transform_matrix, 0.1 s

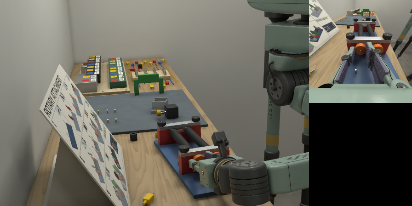R 645 30 52, -42 -87 -26, -90 43 0, 30. Base. Camera 1323 673 483, -62 -73 -29, -76 65 -5
matrix: -0.111 -0.901 -0.420 0.645 -0.232 0.434 -0.871 0.030 0.966 0.001 -0.257 0.052; gripper: 0.030
base: 0.000 0.000 0.000

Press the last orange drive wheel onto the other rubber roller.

matrix: -0.111 -0.900 -0.422 0.646 -0.231 0.436 -0.870 0.032 0.967 0.001 -0.256 0.052; gripper: 0.021
